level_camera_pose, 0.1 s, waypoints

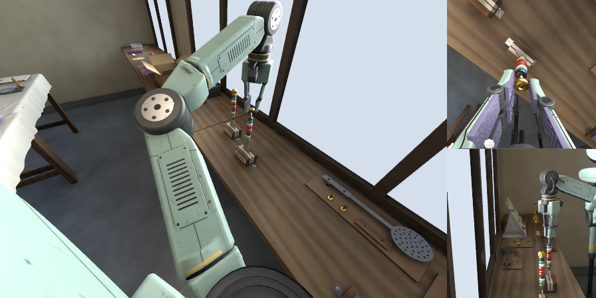R 103 284 533, 0 100 0, 94 0 -33, 20. Base. Camera 1337, 0 68 73, 100 0 0
R526571383500600500594500467020 B500500500

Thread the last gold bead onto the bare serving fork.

R525575383500600500594500467010
